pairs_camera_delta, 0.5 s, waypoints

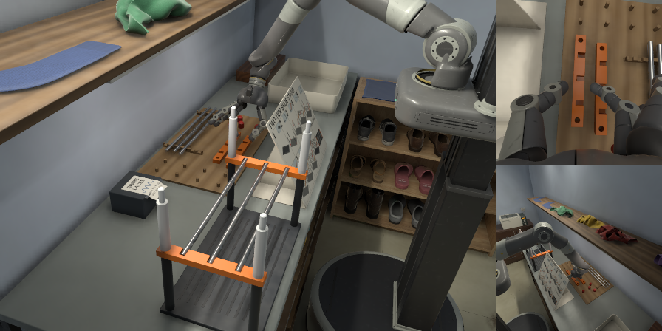R -14 -118 1545, -24 97 1, -95 -24 22, 39, tips 0 -32 176, 30 124 157, 0 30 178, -30 124 157. Base. Camera 820, 5 -84 -54

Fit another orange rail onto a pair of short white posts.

position x=-3 y=+40 z=+26 rotation rx=-0.5 ry=-0.1 rz=+0.1 thumb thumb_x=+0 thumb_y=+0 thumb_z=+0 index index_x=+0 index_y=-1 index_z=+1 middle middle_x=+0 middle_y=+0 middle_z=+0 ring ring_x=+0 ring_y=+0 ring_z=+1 | base forward=+0 left=+0 turn_left=+0.0
